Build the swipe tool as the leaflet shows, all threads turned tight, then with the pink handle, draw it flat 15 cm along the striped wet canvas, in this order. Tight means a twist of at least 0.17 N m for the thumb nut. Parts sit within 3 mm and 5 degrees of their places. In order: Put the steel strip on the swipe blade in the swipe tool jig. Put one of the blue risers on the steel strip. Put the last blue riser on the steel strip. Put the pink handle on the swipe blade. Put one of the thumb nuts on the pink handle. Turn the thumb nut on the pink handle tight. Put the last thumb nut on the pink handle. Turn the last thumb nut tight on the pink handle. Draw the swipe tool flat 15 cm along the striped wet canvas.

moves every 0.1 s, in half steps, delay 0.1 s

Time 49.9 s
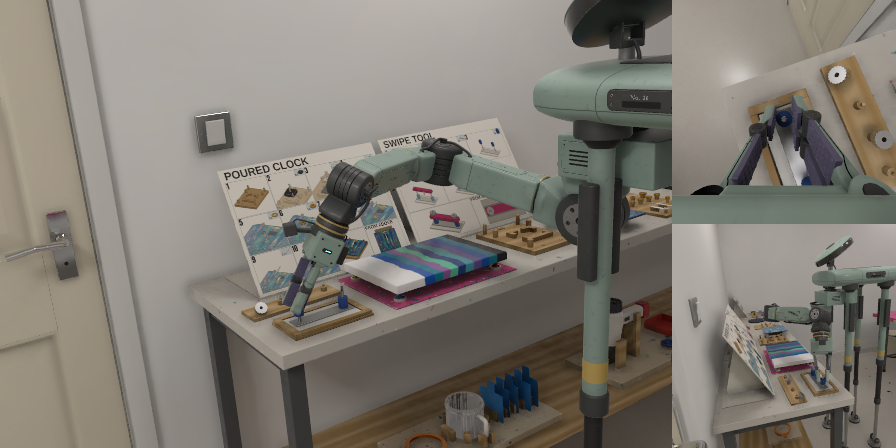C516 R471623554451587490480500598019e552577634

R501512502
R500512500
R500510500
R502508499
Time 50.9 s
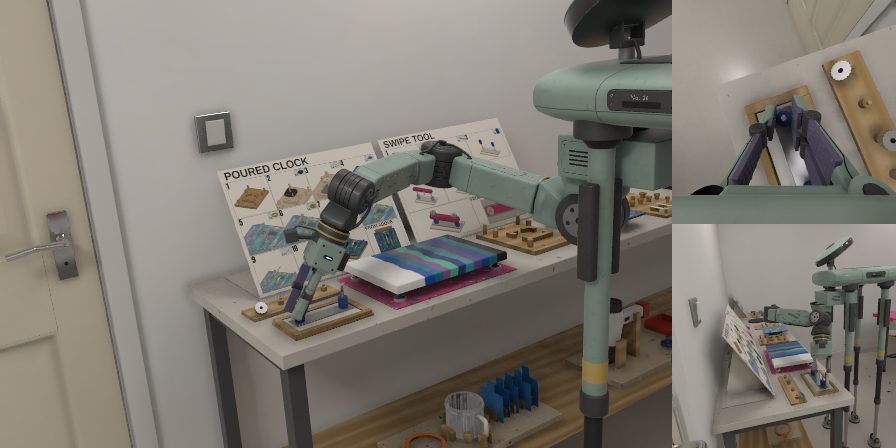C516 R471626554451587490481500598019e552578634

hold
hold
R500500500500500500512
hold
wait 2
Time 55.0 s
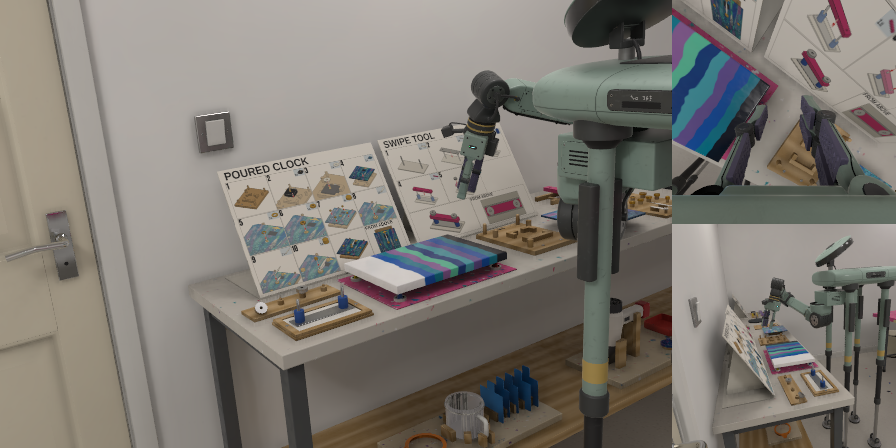C516 R572597651480594526541484590042e666570649

R582500580508512493500e565498445
R582500578508510493500e556496446
R581500576508510493500e546508459
R580502579508512493500
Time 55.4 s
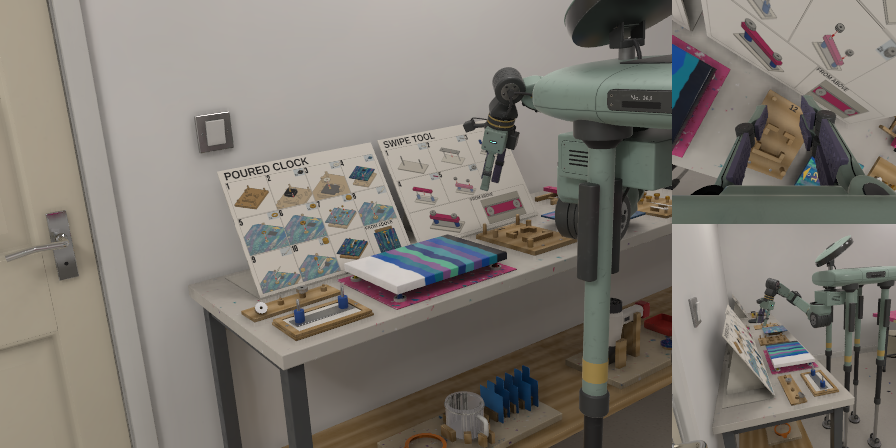C516 R589597668486594533547477585042e680571637

R580500580509512495500
R579500577509510495500
R582500578508512493500
R579500577508512493500
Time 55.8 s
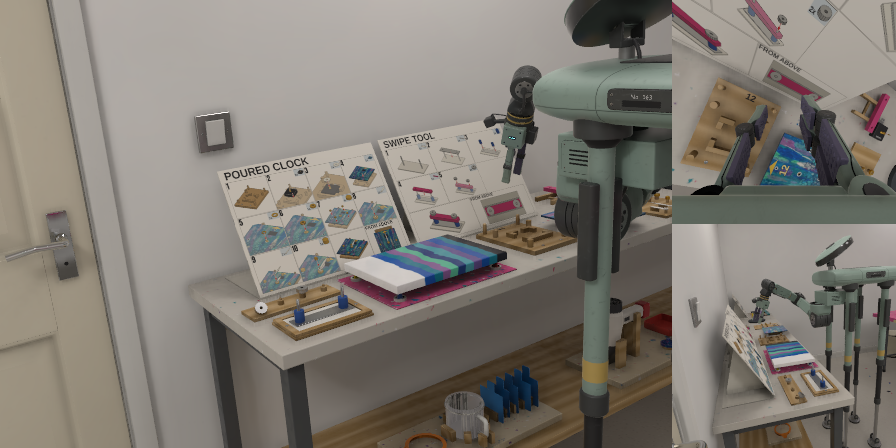C516 R607597685493592538553471580042e688575631

R577500577509510495500
R580500579509510495500
R580502580509512495500
R573508579506512500500
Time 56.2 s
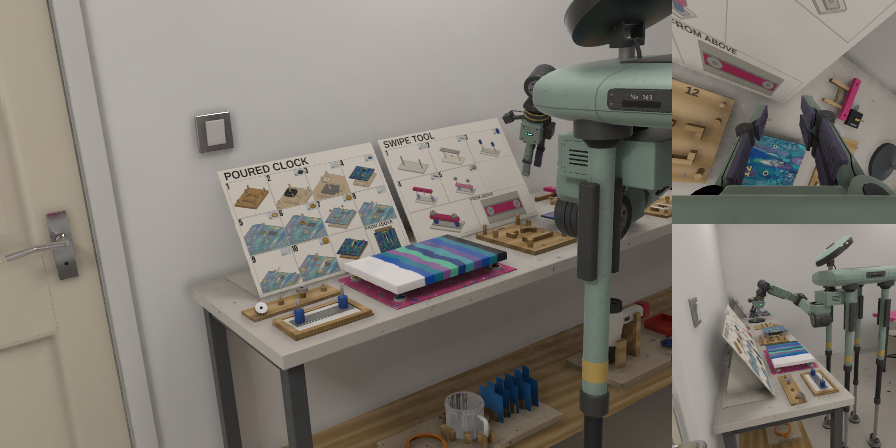C516 R624597702500590543558465574042e691577627

R572514581507512506500
R566520582505514513500
R564524582502516516500
R558530585500516523500
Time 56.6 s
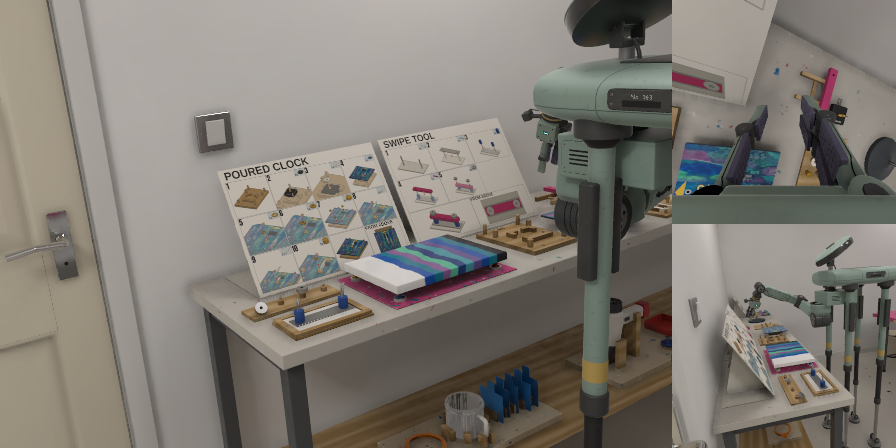C516 R640600719499589545567467567042e693582627

R555536588498516529500
R555542588497516531500
R550540584498516529500
R547538576497514527500
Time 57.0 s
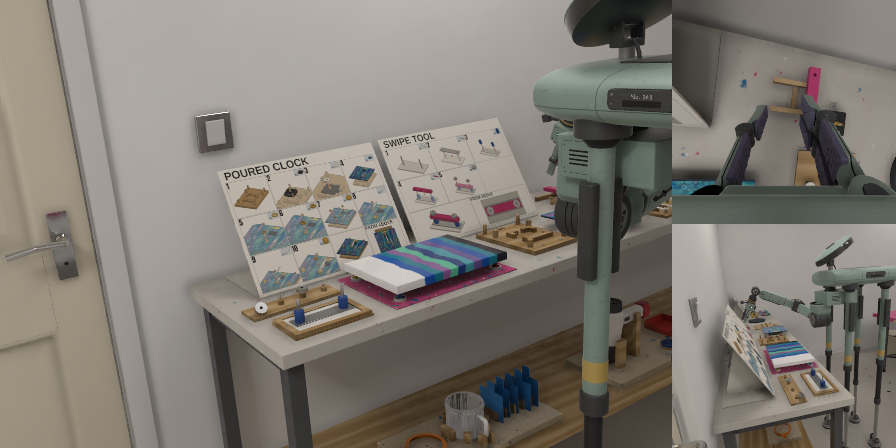C516 R653608737486589543579484559042e690589632

R538534565498512522500
R528530549500510517500
R517524538501508513500
R507516523
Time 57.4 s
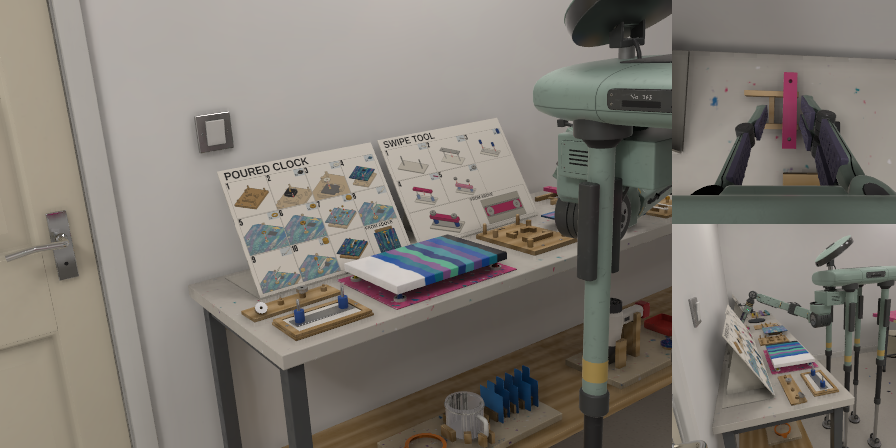C516 R661615750476587543585498553042e685594639

R502508510501502502500
R500504504
hold
hold
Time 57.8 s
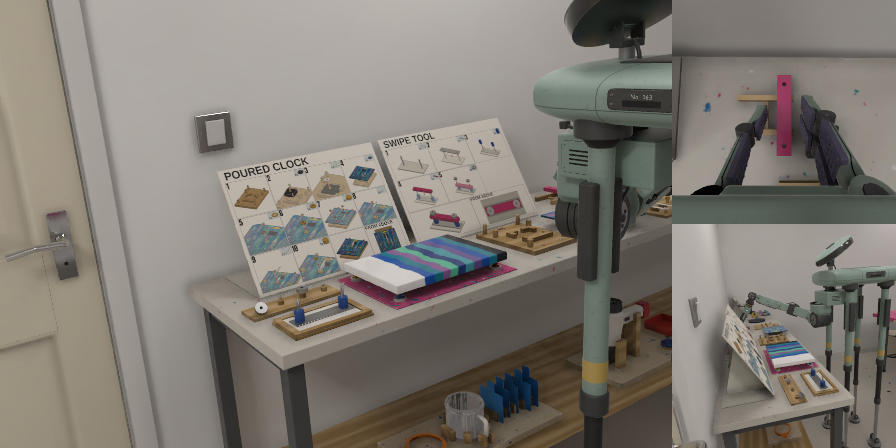C516 R662617752475586543586500551042e683595641

hold
hold
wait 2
R500508500500500500490
R500516500
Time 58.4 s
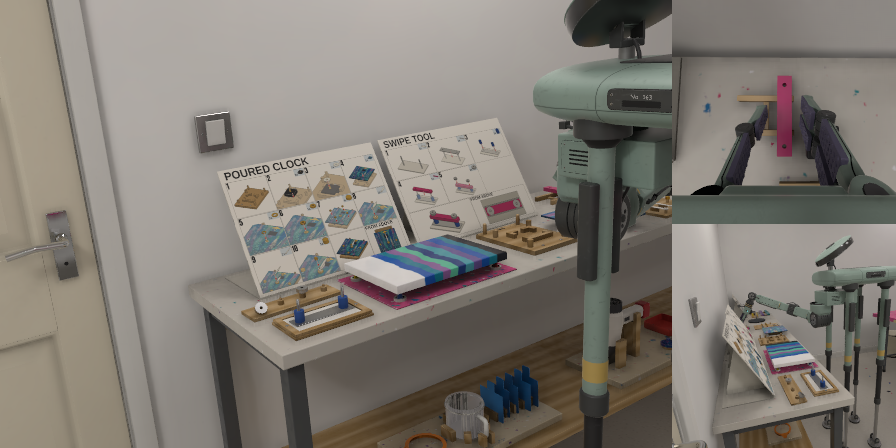C516 R662617752475586543586499551042e683595641

R500528500498500501500
R502536499
R502536499
R500530500e501526497
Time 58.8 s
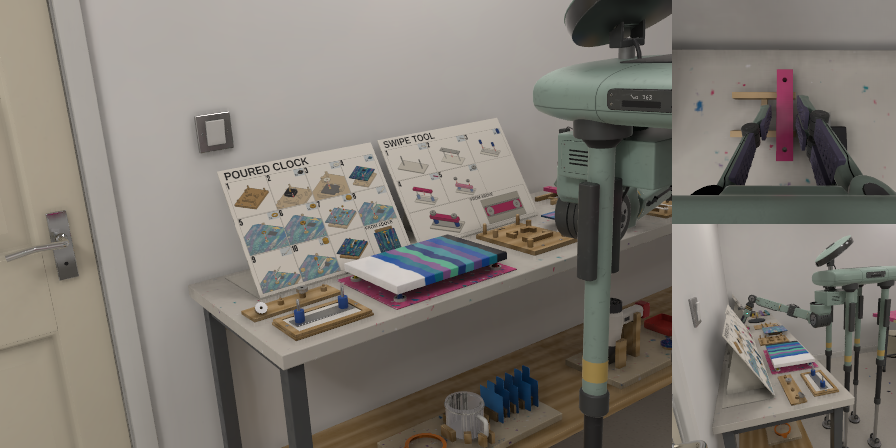C516 R662623752474587543586500551032e684598640

R500520500
R500510500
R503504501
hold
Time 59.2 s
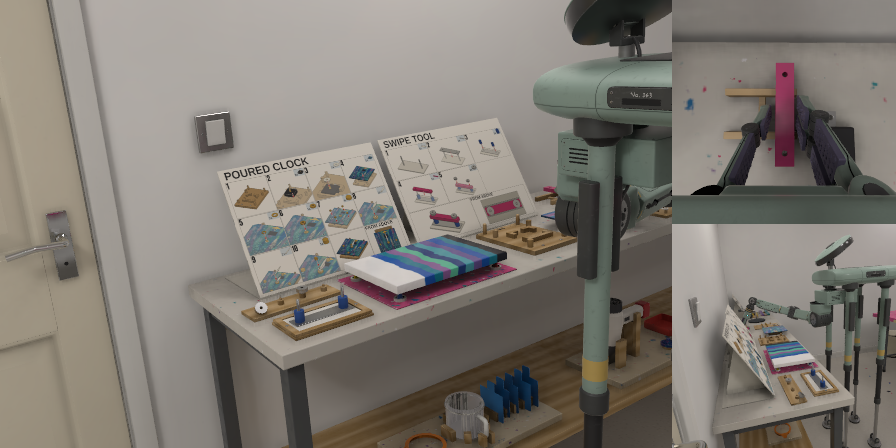C516 R662627752474587543586500551032e684602640

R500500500501500502486
hold
R500500500500500500500
hold
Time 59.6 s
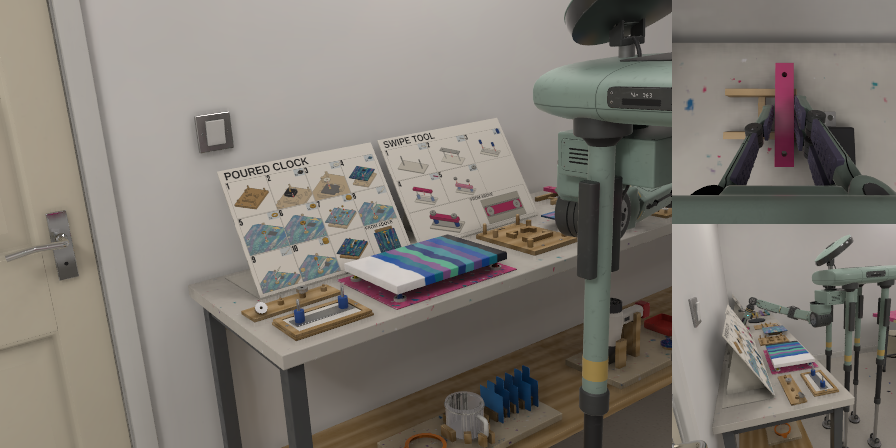C516 R662627752474586543586501551024e684602640

hold
R500500500
R500500500500500500491
hold
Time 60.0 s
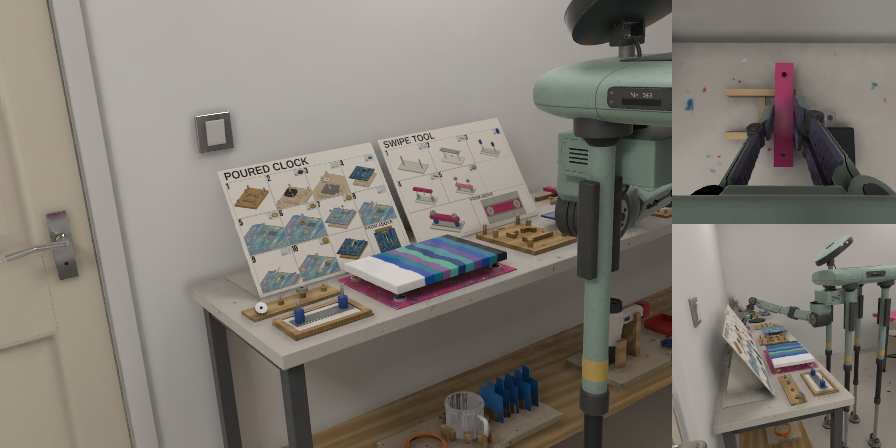C516 R662627752474586543586500551023e684602640

hold
hold
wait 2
R500494500
R499486498
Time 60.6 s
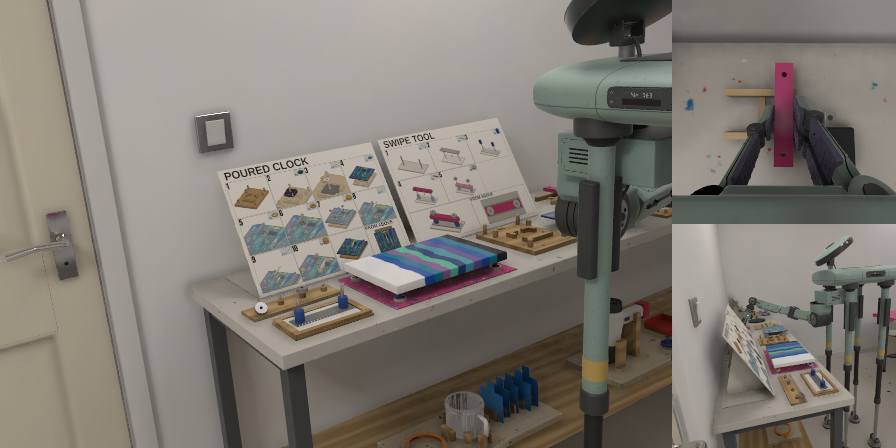C516 R662627752474586543586500551023e684602640

R496476489500498496500
R492470479501496491500
R488464464502492489500
R481460451502490484500
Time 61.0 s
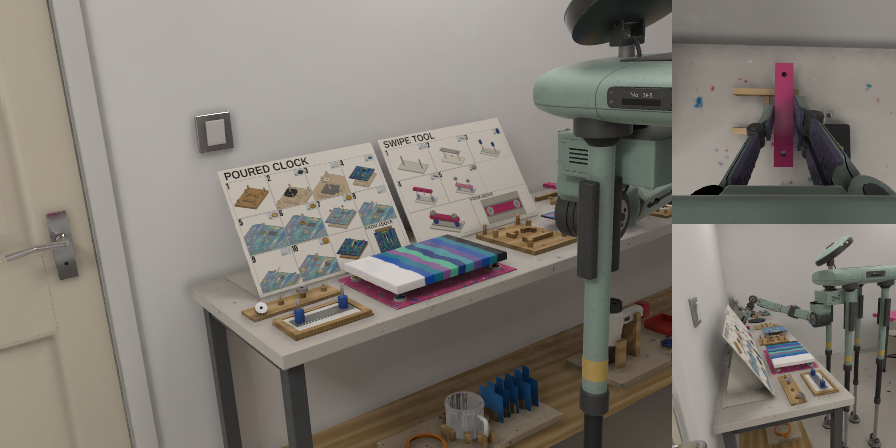C516 R661622750476587543585497552023e685599639

R477454434503486480500
R469452420503482473500
R467454410502482471500
R466458406501480470500
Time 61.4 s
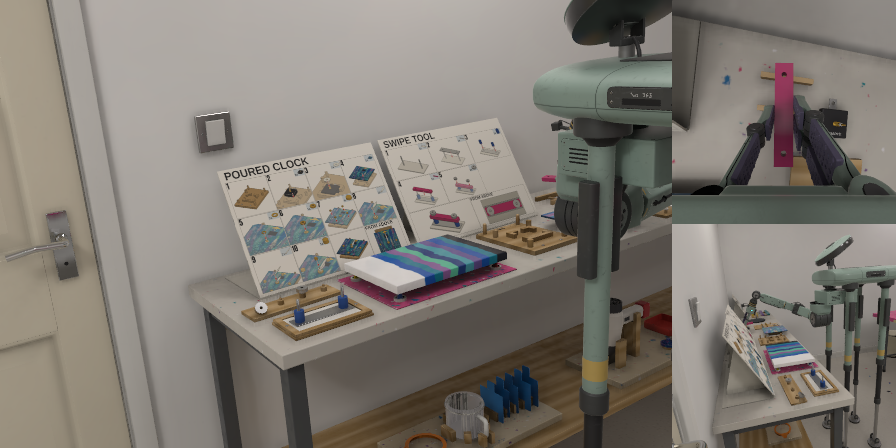C516 R657613736486589544578483560023e692595631

R464462407499480470500
R461462406499480470500
R453466407498480473500
R448472409497480480500
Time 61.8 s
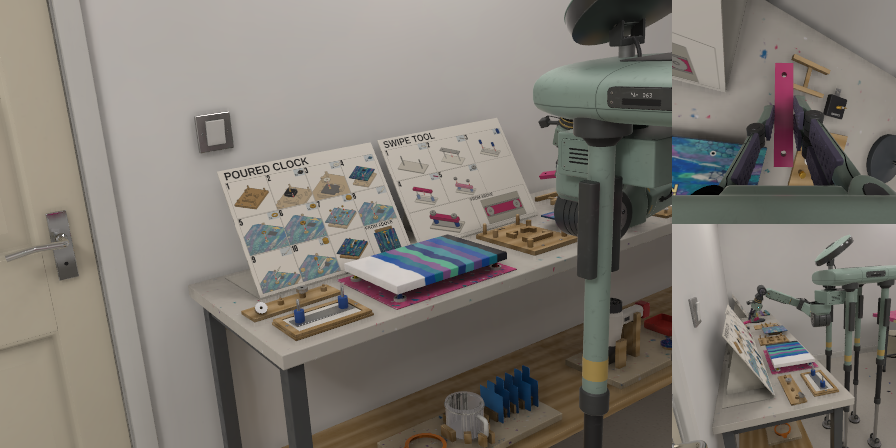C516 R649605716500589545563465569023e697587622

R438478412495482487500
R432484419493484492500e497460486
R425488422493486498500e492450486
R419494424491486504500e492464495
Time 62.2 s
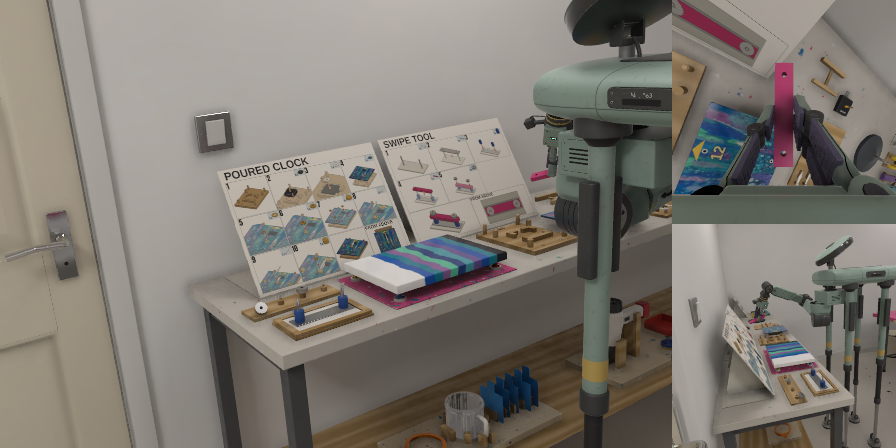C516 R636600697505590544549460577023e698579617

R415496424491486505500e488478509
R414498426491486505500
R411496425490486508500
R413496424490486508500
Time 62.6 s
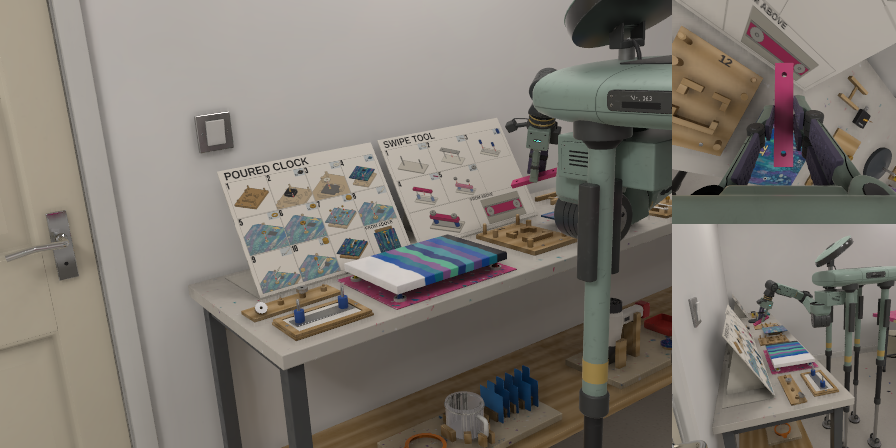C516 R619599681499592539542465584023e695572618

R414498426492486507500
R414498426491486505500
R414496426490486506500
R414496426490486508500e457488551
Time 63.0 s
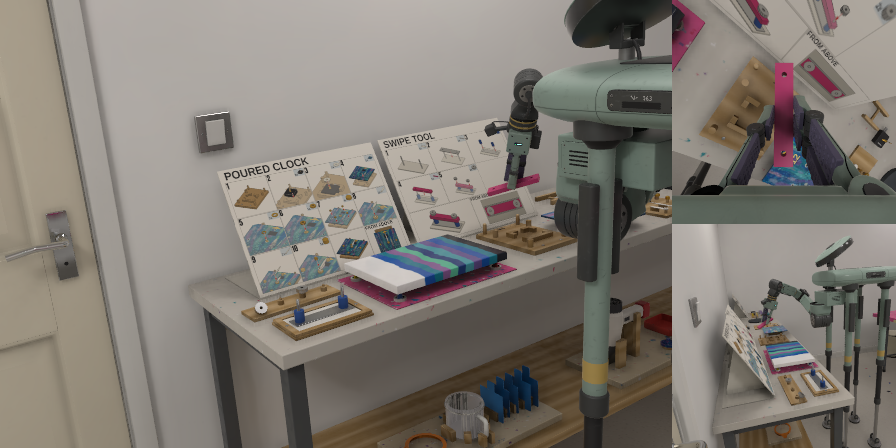C516 R601598665492594534535471589023e689568624

R414498426492486507500e453490555
R413498424493486509500
R413496424493486509500
R414494426493486509500e434476547
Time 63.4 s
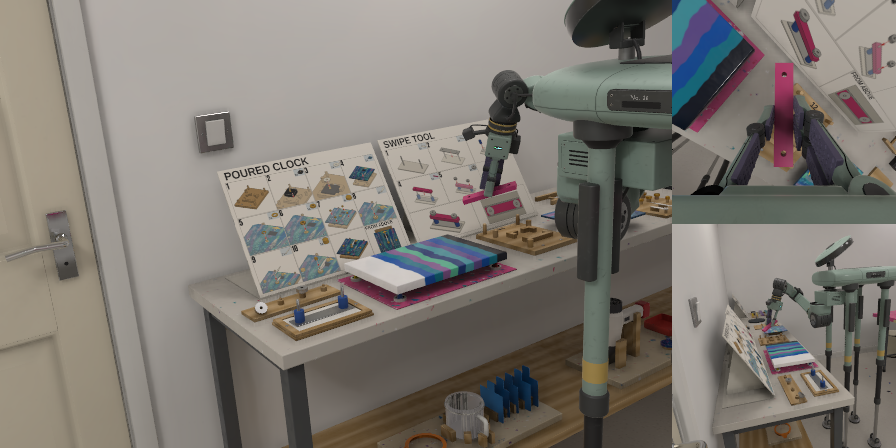C516 R582598649484595527527477594023e679563634

R410496423493486509500e416494565
R413498424495486508500e405506571
R415498424495486508500e394510569
R415496424495486510500e393502556
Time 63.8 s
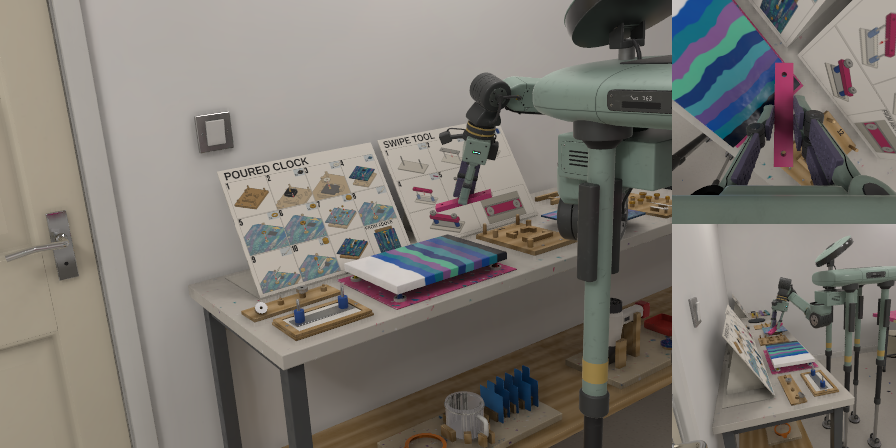C516 R564597633477595522519482597023e662560646

R414496426495486510500e387504546
R416496427495486508500e377512543
R416498427495486508500e377510531
R413498424495486510500e375510520
